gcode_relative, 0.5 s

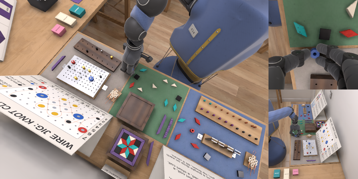R 567 -24 22, 0 0 -100, 90 44 0, 10, tips 0 -17 176, 15 16 178, -15 16 177. Base. Camera 757 255 634, -22 -26 -94, -86 50 6

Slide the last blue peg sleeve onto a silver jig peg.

G91 G1 X18.8 Y-8.9 Z45.8 A0.1 B0.2 C-0.8 S0.0
